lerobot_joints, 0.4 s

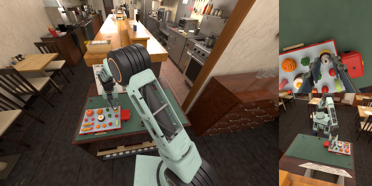R joints -44 43 -1 88 1 49 29, 436 382 96, 0 0 -100, 24 -97 0, 32. Torso joints 369. Base. Camera 1 142 707, 70 6 -71, 8 -100 0
{"j1.pos": -44.0, "j2.pos": 43.4, "j3.pos": -1.0, "j4.pos": 88.0, "j5.pos": 0.5, "j6.pos": 48.6, "j7.pos": 29.2, "grip.pos": 23, "t1.pos": 368.6, "forward.pos": 0.0, "left.pos": 0.0, "turn_left.pos": 0.0}

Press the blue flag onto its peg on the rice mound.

{"j1.pos": -44.0, "j2.pos": 42.2, "j3.pos": -0.9, "j4.pos": 87.9, "j5.pos": 0.6, "j6.pos": 50.1, "j7.pos": 29.2, "grip.pos": 29, "t1.pos": 368.6, "forward.pos": -0.1, "left.pos": -0.1, "turn_left.pos": 0.0}
